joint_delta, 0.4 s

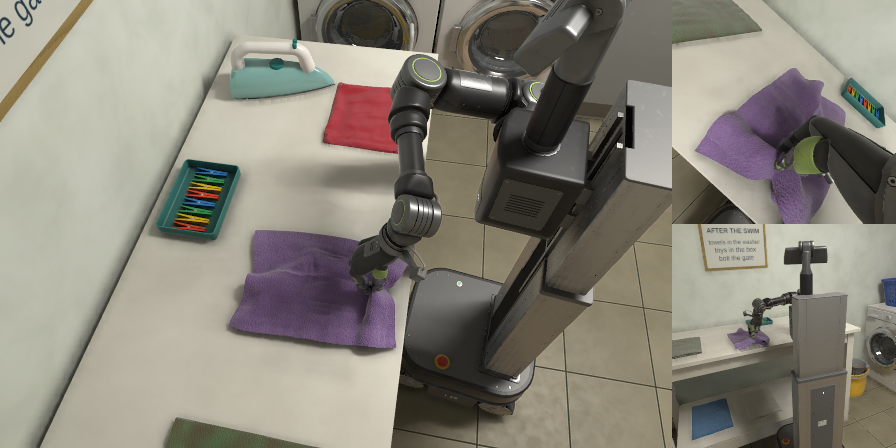R joints 108 -12 91 97 84 83 -79, 279 268 673, -27 6 -96, 95 21 -25, 3, tips 16 45 113, 24 65 113, 8 63 117, -12 48 55, -26 45 51. Torso joints 686. Camera 191 685 1560, 20 -51 -84, -95 -32 -3

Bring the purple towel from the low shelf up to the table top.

R503487463521455481537497t506532482i500491497m497476488r500499500l500500500
